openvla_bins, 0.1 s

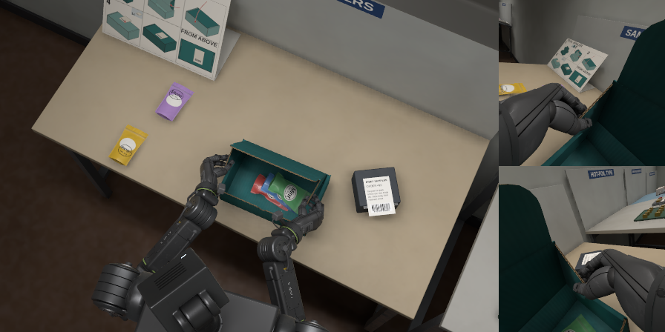R 166 90 1831, 3 -65 76, 100 0 -4, 3, tips 12 34 104, 17 51 107, 4 48 107, -10 41 102, -23 42 91. L -58 -16 1874, 71 -33 62, 60 75 -28, 1, tips 13 -31 104, 19 -46 107, 4 -44 107, -11 -39 102, -23 -39 91. Base. Camera 1927, -3 -34 -94

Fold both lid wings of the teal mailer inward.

128 132 131 128 128 128 0 128 128 128 128 128 128 128 128 128 128 128 128 128 128 128 127 131 132 127 128 124 1 128 128 128 128 128 128 128 128 128 128 128 128 128 128 128 128 128 128
